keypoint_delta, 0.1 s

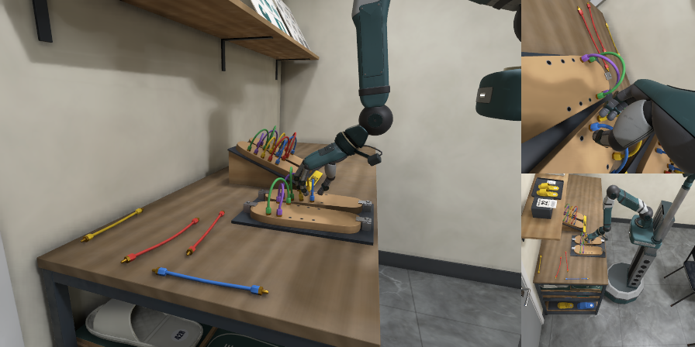R 143 245 790, -7 95 31, -100 -8 0, 26, tips 15 27 124, 24 66 125, 6 71 125. Base. Camera 307, 0 25 97, 100 -1 0

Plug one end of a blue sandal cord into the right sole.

R502460512506501498497500502t500500500i500500500m500505501 B500500500
